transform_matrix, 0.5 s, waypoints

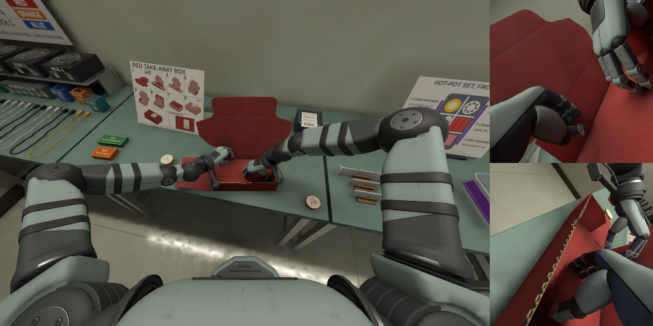R 478 -46 839, 0 -10 -99, 22 97 -10, 66, tips 13 0 104, 18 79 105, 3 79 105, -11 79 102. L 553 70 870, 41 -30 -86, -69 52 -50, 13, tips 13 -26 104, 18 -52 105, 3 -52 106, -11 -53 102. Base. Head 0 54. Camera 124 0 1432, 59 0 -81, 0 -100 0
right matrix: -0.976 0.216 -0.001 0.478 0.215 0.971 -0.104 -0.046 -0.022 -0.102 -0.995 0.839; gripper: 0.066; thumb: 0.013 0.000 0.104; index: 0.018 0.079 0.105; middle: 0.003 0.079 0.105; ring: -0.011 0.079 0.102
left matrix: -0.599 -0.691 0.405 0.553 -0.801 0.519 -0.299 0.070 -0.004 -0.504 -0.864 0.870; gripper: 0.013; thumb: 0.013 -0.026 0.104; index: 0.018 -0.052 0.105; middle: 0.003 -0.052 0.106; ring: -0.011 -0.053 0.102
base: 0.000 0.000 0.000
head: 0.002 0.942

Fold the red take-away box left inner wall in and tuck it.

right matrix: -0.979 0.201 -0.023 0.472 0.202 0.971 -0.131 -0.050 -0.004 -0.133 -0.991 0.827; gripper: 0.070; index: 0.018 0.076 0.106; middle: 0.005 0.089 0.106
left matrix: -0.842 -0.480 0.245 0.533 -0.539 0.760 -0.363 0.100 -0.012 -0.438 -0.899 0.900; gripper: 0.046; thumb: 0.013 -0.010 0.105; index: 0.018 -0.069 0.105; middle: 0.003 -0.069 0.106; ring: -0.011 -0.081 0.100
